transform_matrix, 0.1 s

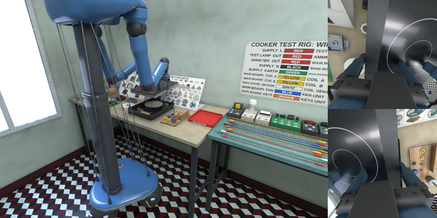R 477 -100 220, 11 16 -98, 2 -99 -15, 94. L 477 100 220, 10 -16 -98, -2 -99 16, 94. Base. Camera -690 -987 612, 74 56 -38, 60 -80 -2
right matrix: 0.994 0.016 0.107 0.477 -0.001 -0.988 0.156 -0.100 0.108 -0.155 -0.982 0.220; gripper: 0.094
left matrix: 0.995 -0.021 0.101 0.477 -0.004 -0.986 -0.165 0.100 0.103 0.163 -0.981 0.220; gripper: 0.094
base: 0.000 0.000 0.000

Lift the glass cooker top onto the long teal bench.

right matrix: 0.993 0.025 0.118 0.480 0.003 -0.983 0.181 -0.087 0.120 -0.180 -0.976 0.228
left matrix: 0.993 -0.027 0.113 0.480 -0.006 -0.983 -0.183 0.089 0.116 0.181 -0.977 0.227
